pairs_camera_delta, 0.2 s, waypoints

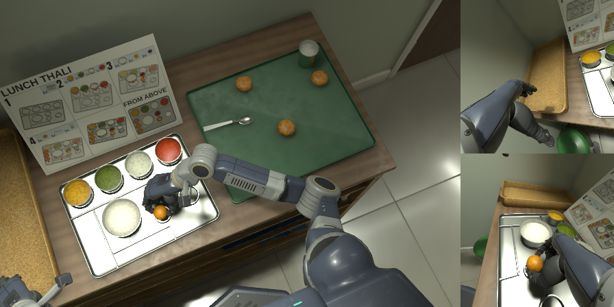R -191 156 1353, -6 69 72, -99 -14 5, 20, tips 15 22 124, 15 70 125, 6 45 63, -10 42 56, -22 41 51. L -446 322 1128, 0 34 94, 80 56 -20, 96, tips 15 12 123, 21 -106 124, 4 -106 125, -13 -107 122, -28 -104 102. Base. Camera 1369, 0 -34 -94

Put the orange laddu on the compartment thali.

R: position x=+2 y=-1 z=+0 grip=-15 thumb thumb_x=+1 thumb_y=+9 thumb_z=-2 index index_x=+1 index_y=-8 index_z=-2 middle middle_x=+0 middle_y=+0 middle_z=+0 ring ring_x=+0 ring_y=+0 ring_z=+0 little little_x=+1 little_y=+0 little_z=+0 | L: position x=+0 y=+0 z=+0 | base forward=+0 left=+0 turn_left=+0.0
